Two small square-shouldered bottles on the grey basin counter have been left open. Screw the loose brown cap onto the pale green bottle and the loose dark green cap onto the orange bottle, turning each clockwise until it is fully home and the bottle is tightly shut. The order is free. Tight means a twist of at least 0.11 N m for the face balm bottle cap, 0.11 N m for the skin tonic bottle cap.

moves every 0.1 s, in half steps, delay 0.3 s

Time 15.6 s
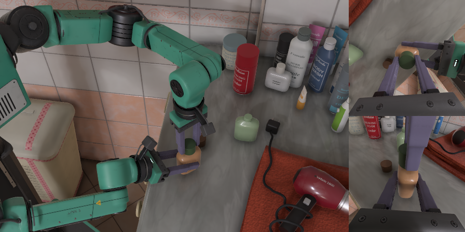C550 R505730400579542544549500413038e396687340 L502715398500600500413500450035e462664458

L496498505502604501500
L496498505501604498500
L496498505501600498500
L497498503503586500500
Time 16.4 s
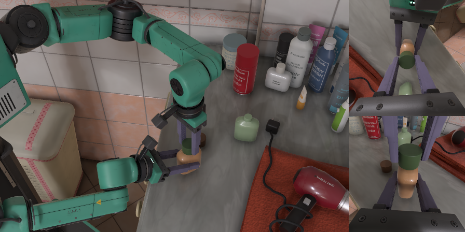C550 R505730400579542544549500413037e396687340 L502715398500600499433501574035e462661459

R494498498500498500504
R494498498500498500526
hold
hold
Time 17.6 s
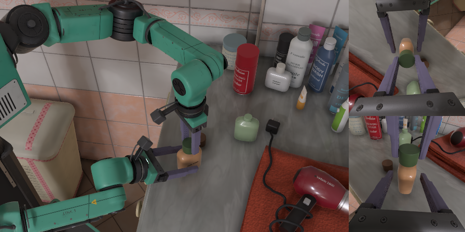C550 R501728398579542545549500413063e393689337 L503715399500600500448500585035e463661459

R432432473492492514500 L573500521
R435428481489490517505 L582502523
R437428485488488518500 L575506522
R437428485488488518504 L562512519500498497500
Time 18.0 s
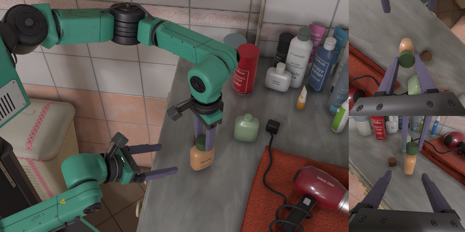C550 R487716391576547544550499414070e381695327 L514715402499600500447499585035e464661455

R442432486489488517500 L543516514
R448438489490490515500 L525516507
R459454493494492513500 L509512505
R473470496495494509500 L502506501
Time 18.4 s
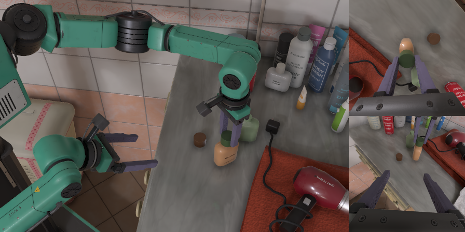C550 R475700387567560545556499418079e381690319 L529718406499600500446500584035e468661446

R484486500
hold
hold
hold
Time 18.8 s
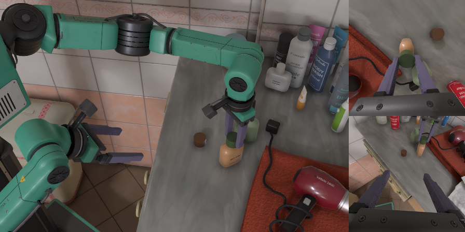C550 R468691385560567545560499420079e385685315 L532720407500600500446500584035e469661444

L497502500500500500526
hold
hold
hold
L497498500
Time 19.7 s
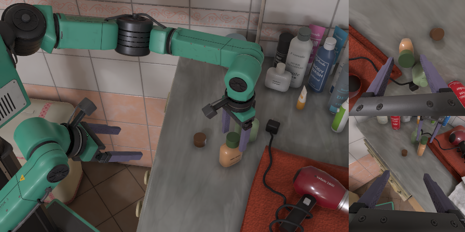C550 R468691385559567545561500420079e386685315 L532720407500600500446500584061e469661443

L488468506500446500500
L485480509500422500500
L482492509500404500500e490512515
L481500511500394500500
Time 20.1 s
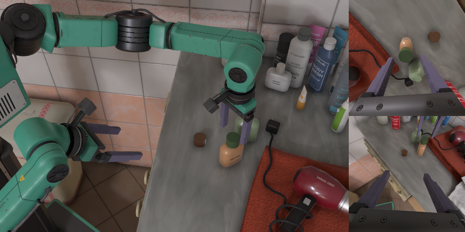C550 R468691385559567545561500420079e386685315 L531713408500600500433500575061e469659445

L480506512500390500500
L480506512500390500500
L480506512500390500500
L482504513500388500500
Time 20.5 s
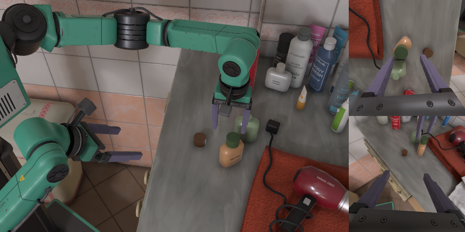C550 R468691385559567545561500420079e386685315 L528711410500600500401500512061e468661448

L480504512500388500500
L480504512500388500500
L480504512500388500500
L480504512500390500500e487510516
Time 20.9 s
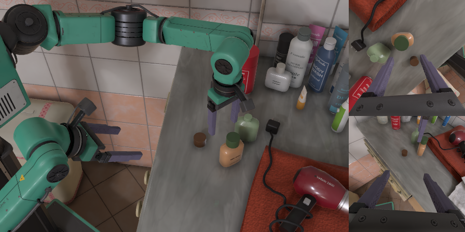C550 R468691385559567545561500420079e386685315 L524712412500600500424500435061e466662453

L480504512500390500500e486512514
L480506512500388500500
L480506512500388500500
L480506512500390500500
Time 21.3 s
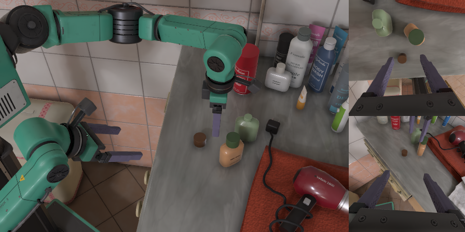C550 R468691385559567545561500420079e386685315 L520713415500600500495500400061e463663457

L480504512500390500500
L480504512500388500500
L480504512500388500500e488508511
L480504512500388500500e487512510
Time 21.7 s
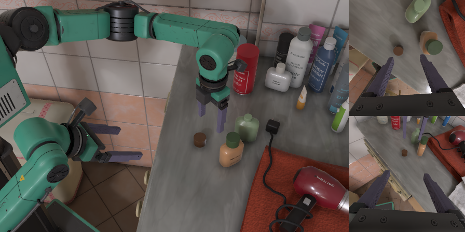C550 R468691385559567545561500420079e385685315 L517714418501600500570499429061e460664461

L480506512499390502500
L483510512500396503500
L484524510502414501500
L487540507500434500500
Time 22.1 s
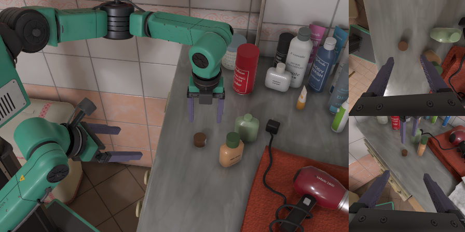C550 R468691385559567545561500420079e385685315 L513715420501600500600499503061e457665464

L492552504500458500500
L493558502500480500500
L497550500
L497536500
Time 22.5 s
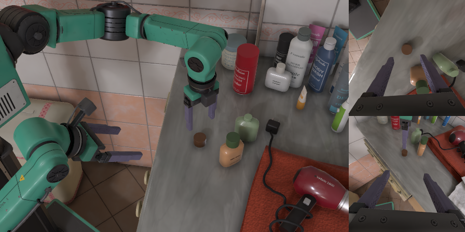C550 R468691385559567545561500420079e385685315 L510721422500600500582500558061e454668466

L498518499500500500500
hold
L497500500
hold
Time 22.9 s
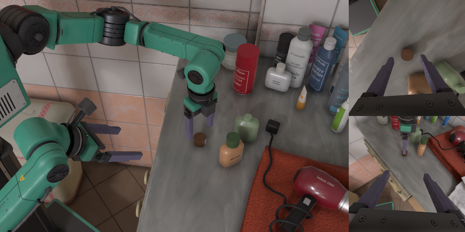C550 R468691385559567545561500420079e385685315 L510731422500600500579500562061e452671465

L497502500
L497510500
L497522500500500500494
L497534500
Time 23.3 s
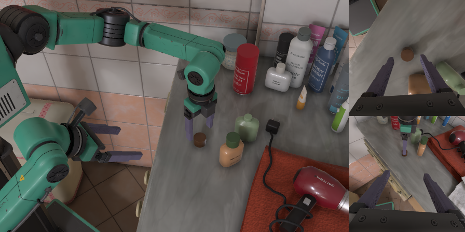C550 R468691385559567545561500420079e385685315 L510731422500600500578500562061e452671465

L497540500
L498536499501500498494
L498524499
L497512500500500500494
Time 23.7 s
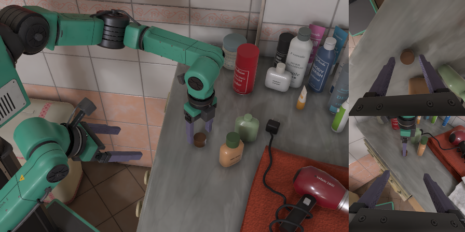C550 R468691385559567545561500420079e385685315 L510736422499600500578501562055e452673464

L497504500
L497500500498500499494
hold
L497500500500500500494
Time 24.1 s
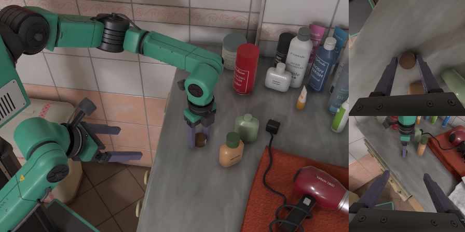C550 R468691385559567545561500420079e385685315 L510741422499600500578500562044e451675463

hold
L498502499500500500494
L498500499
L500488500501498498500
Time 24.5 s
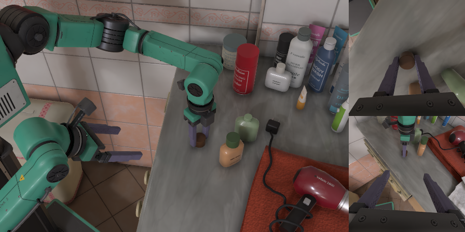C550 R468691385559567545561500420079e385685315 L510740422500600500578500562035e451675464

L503474503501494498500
L512456502500488500500
L522442502500482500500
L536430506500478500500
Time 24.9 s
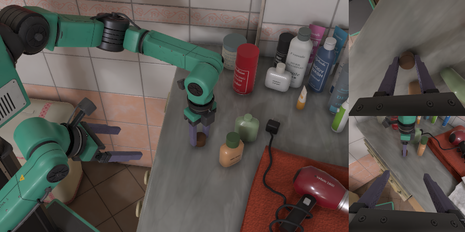C550 R468691385559567545561500420079e385685315 L510739422500600500578500563035e451674464

L549426509500476500500
L564430510500476500500
L571440511500476500500
L572456509501474498500
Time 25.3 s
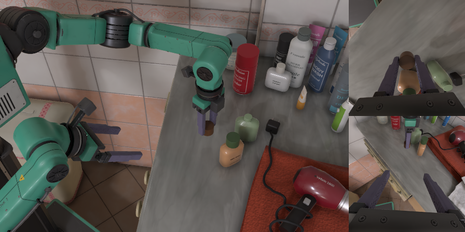C550 R468691385559567545561500420079e385685315 L517726423500600500568500573035e455671462

L569470510501474498500
L559484509501478498500
L549496509501482496500
L535502505501486496500
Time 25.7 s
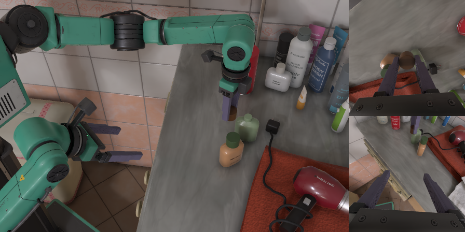C550 R468691385559567545560500420079e385685315 L532714425499600500553501585035e464666452

L523504503503492497500
L512502502501496498500
L502502501
hold
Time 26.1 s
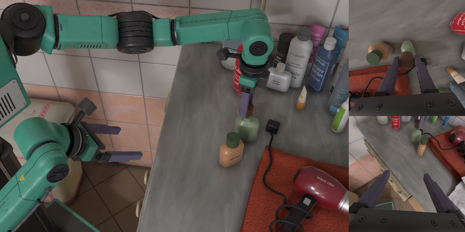C550 R468691385559567545561500420079e385685315 L542713427499600499542501591035e470658442

hold
L497506500
L500514500
L500520500
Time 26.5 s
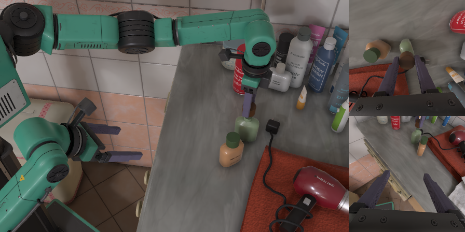C550 R468691385559567545561500420079e385685315 L543713427500600500541500591035e471657440

L500522500
L498522499
L497520500
L497516500
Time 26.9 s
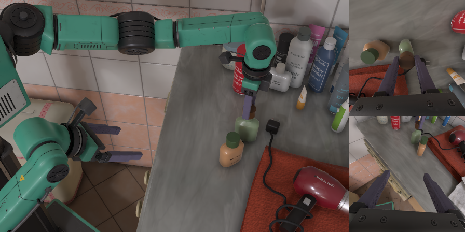C550 R468691385559567545561500420079e385685315 L543716427500600500541500591035e471657439

L497510500
hold
L497506500
hold
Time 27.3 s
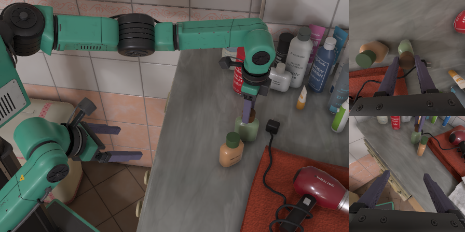C550 R468691385559567545561500420079e385685315 L543720427500600500541500591035e471657439

hold
L498506499500526500500
L498506499500554500500
L498506499500578500500
L500506500500594500500
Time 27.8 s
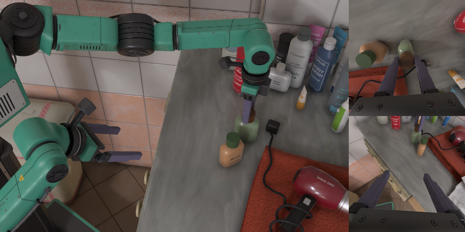C550 R468691385559567545561500420079e385685315 L543720427500600500541500591035e471657438

L500506500500602500500
L500506500500604500500
L498506499500606500500
L498506499500606500500
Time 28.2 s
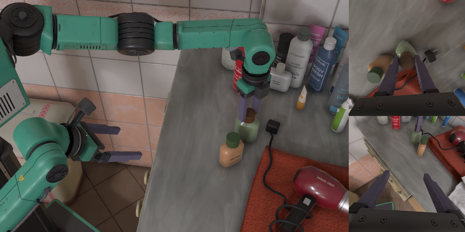C550 R468691385559567545561500420079e385685315 L543720427500600500586500550035e472656438

L498506499500604500500
L498506499500604500500
L498506499500606500500
L498506499500606500500
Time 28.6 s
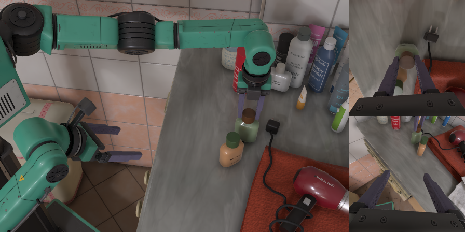C550 R468691385559567545561500420079e385685315 L544720427500600500597500476035e472656438

L496506499500604500500
L496506499500604500500
L497506500500604500500
L497506500500602500500
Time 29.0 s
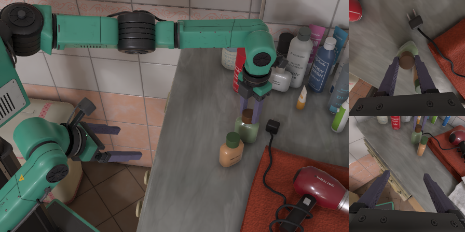C550 R468691385559567545561500420079e385685315 L544720426500600500553500415035e472655437

L496506502500588500500
L496506502500568500500
L496506502500540500500
hold
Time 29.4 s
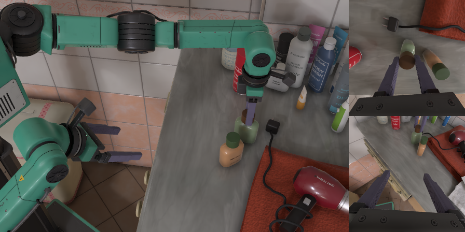C550 R468691385559567545561500420079e385685315 L543720426500600500482500402035e472655437

hold
hold
R500506503501500498500 L496500502500494500500
R505512507503500497500 L492492501500488500500
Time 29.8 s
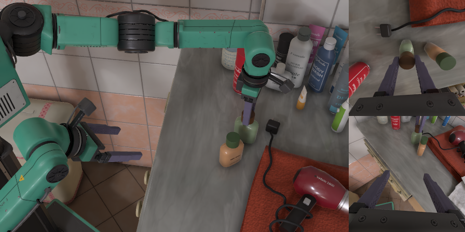C550 R468691385559567545561500420079e385685315 L543720426500600500459500409035e472655438

R511522512504502495500 L478482498500480500500
R514530514505502494500 L463476498500470500500
R516538518506502489500 L440476501500462500500
R519542521507502488500 L423480500500458500500e462524575
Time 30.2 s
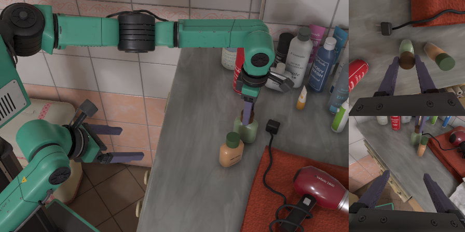C550 R469693386560566546560500420079e385686315 L543719426500600500465500406035e472656439

R521546522509502489500 L408486493499456502500e457516576
R522544520509502489500 L403492483499456502500e458502569
R523544519507502488500 L405496465499456502500
R522546518507502488500 L411498451499456502500
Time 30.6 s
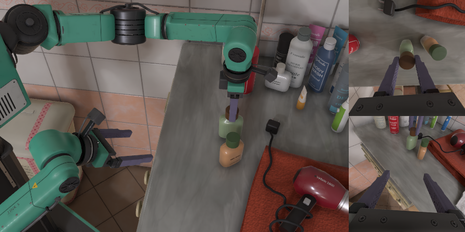C550 R474701390565559548559500419079e382689318 L530715426501600501492501400035e465661454

R522546518507502488500 L417498441499456502500
R523544519509502489500 L424498438499456502500
R522540518508502491500 L435498447499460502500
R516534515506502492500 L445498460499466502500
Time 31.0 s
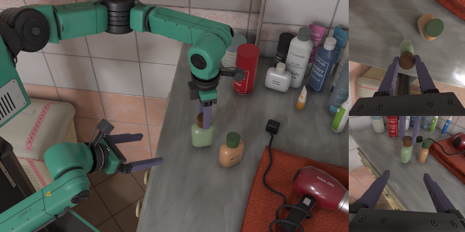C550 R479711395570551550558500419079e380693323 L511715418501600501524500403035e458661465

R510524510503502493500 L459498475499474502500
R505516507502502494500 L473498486500482500500
R502508504 L485498493
hold
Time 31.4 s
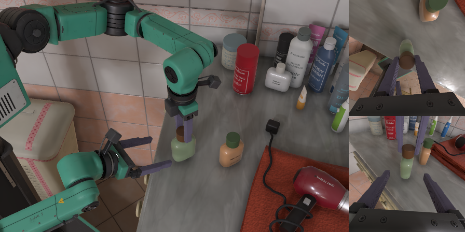C550 R484719398574544551557500418079e380695327 L498715408500600500549500413035e456663466

hold
hold
R502506504500502500500
R507514511500504500500
R516524518500506500500
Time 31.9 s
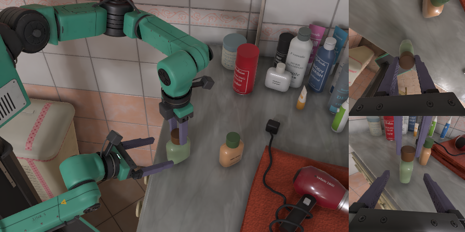C550 R485720399575542551557500418079e380695328 L496715406500600501554500416035e456663466

R525528523501506498494
R530528524500504500500
R531524522500504500500
R529522521500502500494
